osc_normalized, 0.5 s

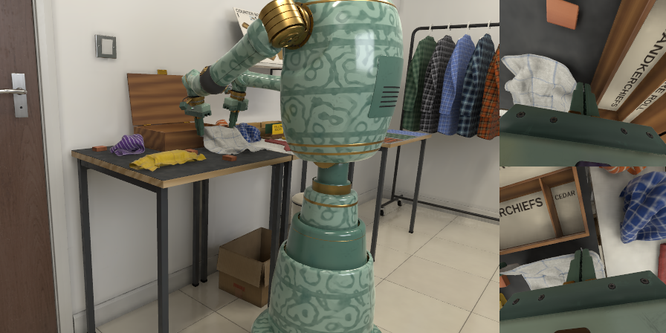R 589 -139 891, 20 0 -98, 0 -100 0, 2. L 593 44 872, 3 -21 -98, 100 -1 4, 2. Base. Camera -597 1108 1094, 64 -74 -22, -75 -66 4

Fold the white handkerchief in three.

[-0.038, 0.002, -0.027, -0.002, -0.070, 0.001, 0.95, -0.012, 0.003, -0.023, 0.023, -0.052, 0.012, 0.95, 0.000, 0.000, 0.000]
